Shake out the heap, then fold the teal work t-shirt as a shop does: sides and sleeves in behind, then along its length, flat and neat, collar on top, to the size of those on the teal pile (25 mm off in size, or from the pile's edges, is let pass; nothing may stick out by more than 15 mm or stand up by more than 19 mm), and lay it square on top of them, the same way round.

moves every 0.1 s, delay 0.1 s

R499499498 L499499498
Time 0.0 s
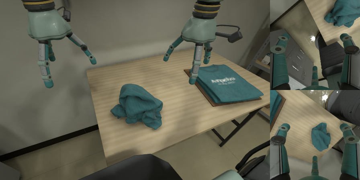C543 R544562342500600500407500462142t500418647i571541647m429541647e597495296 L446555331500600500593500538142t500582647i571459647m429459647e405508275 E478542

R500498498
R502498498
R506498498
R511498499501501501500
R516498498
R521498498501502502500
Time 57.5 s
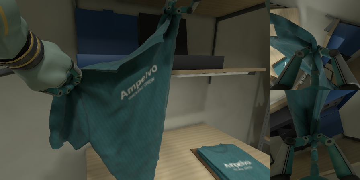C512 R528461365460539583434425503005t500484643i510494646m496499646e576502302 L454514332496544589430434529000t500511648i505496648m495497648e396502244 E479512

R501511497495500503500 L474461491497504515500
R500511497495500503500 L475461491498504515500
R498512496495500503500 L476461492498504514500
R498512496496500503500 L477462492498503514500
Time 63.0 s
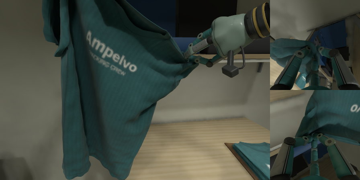C518 R537511348450537578437422497005t500484643i510494647m496499646e612542298 L458458339503539592488409539000t500511648i504496648m495497648e419488260 E492518

R471535493505489497500 L509487499503500501500
R471534493505489498500 L510488499503500501500
R470534493505489498500 L511489499504500501500
R469533494504490498500 L512490499
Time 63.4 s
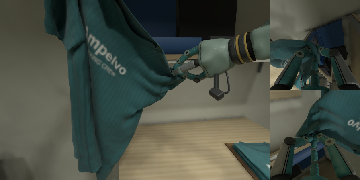C518 R528522347443535574436424486005t500484643i510494647m496499646e612550301 L461454339503536593489407536000t500511648i504496648m495497648e423487260 E492518

R468531493504490498500 L512491500503501501500
R468530493504490497500 L512491500503501501500
R468528493504490497500e491520511 L513492500503501501500
R469527494504491497500e491517510 L514494499503501500500
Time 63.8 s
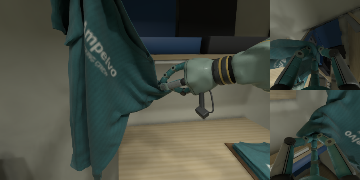C518 R520531345437534570436426478005t500484643i510494647m496499646e610555304 L465452339503534594490406534000t500511648i504496648m495497648e426487261 E492518

R469525494504491498500 L514494499503500500500
R469524493504491498500 L514495499503500500500
R469522493504491498500 L514496500503500501500
R470521494504492498500 L513497500503500501500
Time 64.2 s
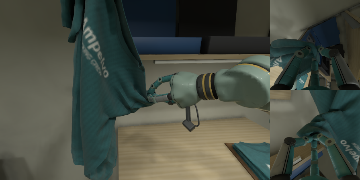C518 R509540343430532564437429468005t500484643i510494647m496499646e606561308 L470450340503531595491405531000t500510648i504496648m495497648e430486261 E492518

R471519494503492498500 L513498500
R472517495503493498500 L513499500503501500500
R474515495503493498500 L512499499
R481511496
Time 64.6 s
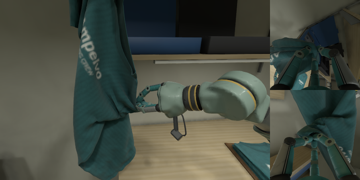C518 R502545342426531560439431461005t500484643i510495647m496499646e603565311 L474450341503529596492405529000t500510648i504495648m495496648e432486262 E492518

L504498498
hold
hold
hold
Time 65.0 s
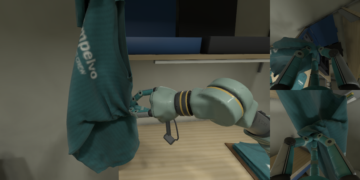C518 R497547341424530558440432457005t500484643i510495647m496499646e600567313 L477450341504528596493404528000t500510648i504495648m495496648e433486262 E492518

hold
hold
hold
hold
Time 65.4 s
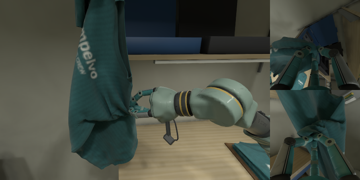C518 R497547341424530558440432457005t500484643i510495647m496499646e600567313 L477450341504528596493404528000t500510648i504495648m495496648e433486262 E492518

hold
Rm536482462
Rt500514492i467492474m526488476
Rt500494501i495508494m498504496
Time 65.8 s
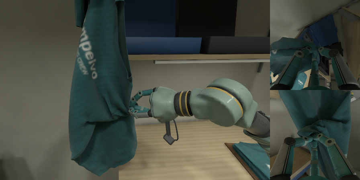C518 R497548341424530558440432457005t500484643i510495647m496499646e600567313 L477450341504528596493404528000t500510648i504495648m495496648e433486262 E492518

Rt500478504i521523500m473518501
Rt500474505i527525500m469520501
Rt500481503i528520501m471518501
Rt500493500i513508500m487508500
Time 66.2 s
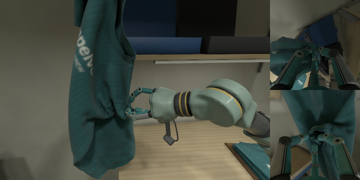C518 R497548341424531557440433457052t500462647i528516647m472516647e600567313 L477450341504527596492404528000t500510648i504495648m495497648e433486262 E492518

Rt500499500m497502500
Ri500499501
hold
hold
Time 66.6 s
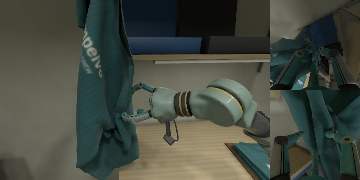C518 R497548341424531558440433457066t500459647i536521647m465521646e600567313 L477450341504527596492404528000t500510648i504495648m495497648e433486262 E492518

Ri499500500
hold
hold
R499499498
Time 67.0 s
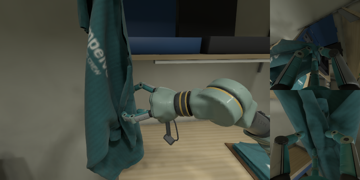C518 R497548341424531558440433457065t500459647i535520647m465520646e600567313 L477450341504528596492404528000t500510648i504495648m495497648e433486262 E492518

R502500498503498499500
R506502497506496497500
R510503496509494496500
R512504496511493495500
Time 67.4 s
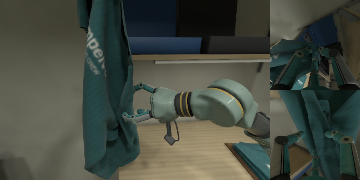C518 R498548341424530557440435454065t500459647i535520647m465520646e602568311 L477450341504528596492404528000t500510648i504495648m495497648e433486262 E492518

R513505495512492494500
R514505495513491494500
R515506495513491493500
R516506495514490493500
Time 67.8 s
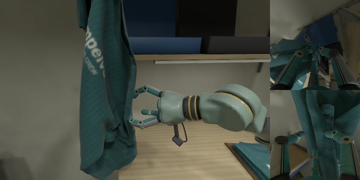C518 R502550340421528555440444443065t500459647i535520647m465520646e607570308 L477450341504528596492404528000t500510648i504495648m495497648e433486262 E492518

R516506495514490493500e524508479
R517506495515490493500e524505477
R517506495515490493500
R517506495515490493500
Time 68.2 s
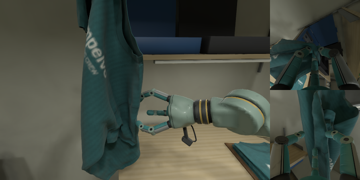C518 R507552339417526550444459428065t500459647i535520647m465520646e616573300 L477450341504528596492404528000t500510648i504495648m495497648e433486262 E492518

R517506495515489493500
R516506495514490493500
R516506495514490493500
R515505495514491493500
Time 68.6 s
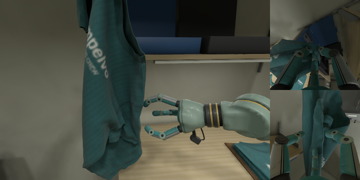C518 R513555338414525544450476417065t500459647i535520647m465520646e622574293 L477450341504528596492404528000t500510648i504495648m495497648e433486262 E492518

R515505495513491494500
R514505496513491494500
R513505496512492494500
R511504496511492495500
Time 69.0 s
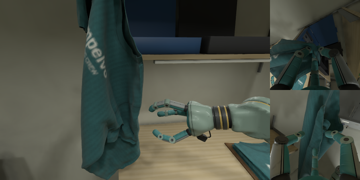C518 R517557337412525540457491410065t500459647i535520647m465520646e626575287 L476450341504528596492404528000t500510648i504495648m495497648e433486262 E492518

R508502497508495496500
hold
hold
hold
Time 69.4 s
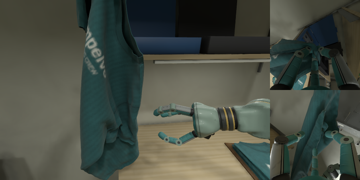C518 R520558336411526537462500408065t500459647i535520647m465520646e627575285 L476450341504528596492404528000t500510648i504495648m495497648e433486262 E492518

hold
hold
hold
hold
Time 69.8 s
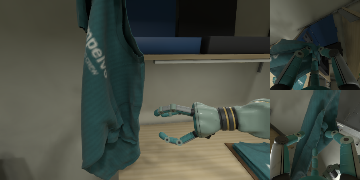C518 R520558336411526537462500408065t500459647i535520647m465520646e627575285 L476450341504528596492404528000t500510648i504495648m495497648e433486262 E492518

hold
hold
hold
hold
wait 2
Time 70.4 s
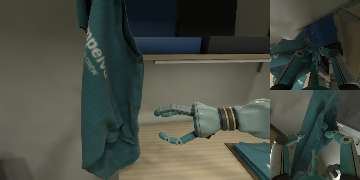C518 R520558336411526537462500408065t500459647i535520647m465520646e627575285 L476450341504528596492404528000t500510648i504495648m495497648e433486262 E492518

hold
R497493491499504498500t500498500i502501500m498501500
R496487483498508496500
R493482477497512495500t500498500
R491480477496514494500
R488481479496515494500
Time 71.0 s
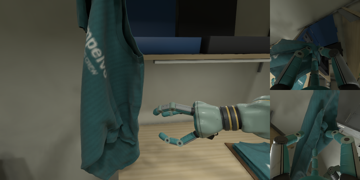C518 R519555332415530543455500411069t500458647i537521647m463521646e626570287 L476450341504528596492404528000t500510648i504495648m495497648e433486262 E492518

R487481481496516494500
R485482484497516495500
R483482487497516495500
R481482490497515495500
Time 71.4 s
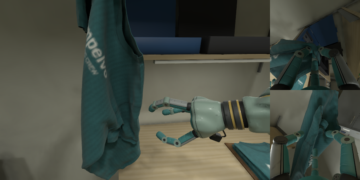C518 R516550327425537555441499419069t500457647i537521647m463521646e620560295 L476450341504528596492404528000t500510648i504495648m495497648e433486262 E492518

R480483492496515494500
R477483493496514494500
R475485495495514494500
R478489499
